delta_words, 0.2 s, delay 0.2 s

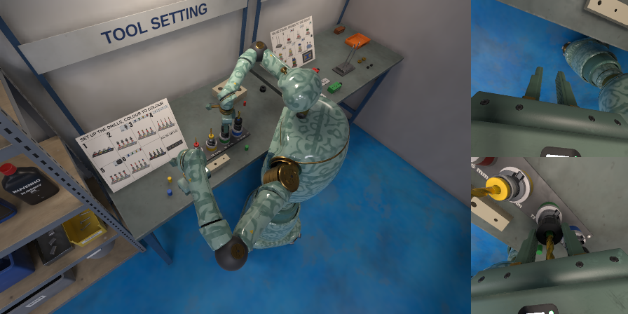R 12 940 816, 0 100 1, -12 -1 99, 42. L -91 827 391, 0 100 0, 71 0 70, 24. Base. Camera 1069, 6 83 56, 100 -7 0

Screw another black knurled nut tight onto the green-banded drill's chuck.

R up 1 cw 25 close 10 L right 0 B500500500
